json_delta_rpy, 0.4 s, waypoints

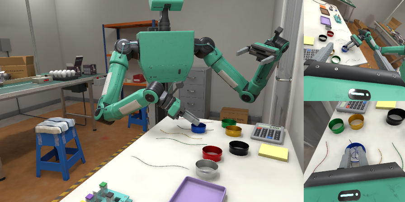R 592 10 43, 25 78 -58, 95 -31 0, 20. L 503 286 283, 36 -90 -23, -86 -42 30, 110. Camera 1343 -284 338, -96 15 -25, 16 99 -3

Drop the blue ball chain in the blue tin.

{"right": {"position": {"x": -3.2, "y": -10.0, "z": 28.7}, "rotation": {"roll": -0.1, "pitch": 0.1, "yaw": 0.0}, "grip": 0.54}, "left": {"position": {"x": 0.0, "y": 0.1, "z": 0.0}, "rotation": {"roll": 0.1, "pitch": -0.1, "yaw": 0.0}}}
